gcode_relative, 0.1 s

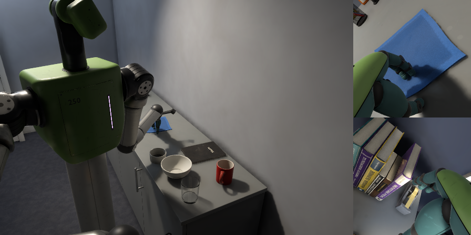R 614 -177 898, 0 0 -100, 94 -35 0, 96, tips 15 -12 123, 21 106 124, 4 106 125, -13 107 122, -28 104 102. L -295 592 746, -3 2 -100, 87 -49 -4, 44, tips 15 -27 124, 21 -85 125, 4 -87 125, -10 -34 63, -20 -35 59. Camera 846 -328 1552, -65 62 -44, 69 72 0

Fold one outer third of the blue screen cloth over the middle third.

T2 G91 G1 X0.0 Y0.0 Z0.0 A0.0 B0.0 C0.0 S43.6
